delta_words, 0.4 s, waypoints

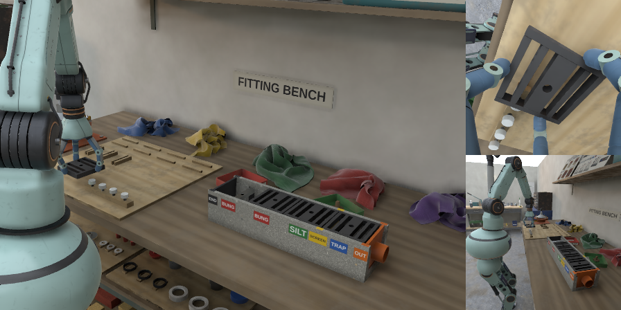R -440 548 1257, 0 100 -1, 62 1 78, 94, tips 0 -48 147, 53 25 147, -53 25 147. Base. Camera 616, 1 37 93, 100 -2 0

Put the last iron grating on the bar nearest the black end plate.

R right 87 up 46 near 33 cw 16 close 15t500519497i443485483m557485483 B500500500
